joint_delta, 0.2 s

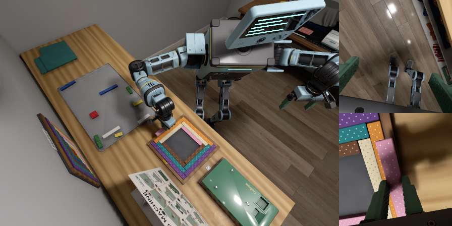R joints 107 74 -68 110 89 -98 82, 461 -414 64, 0 1 -100, -73 -69 0, 21. L joints 156 37 -92 95 -61 105 -118, 478 182 295, 0 0 -100, 0 -100 0, 110. Torso joints 321. Base. Camera 925 -419 948, -53 3 -85, 2 100 3

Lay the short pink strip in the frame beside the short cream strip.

R511427485475479500550492 L501500500500501500500500 B500500500
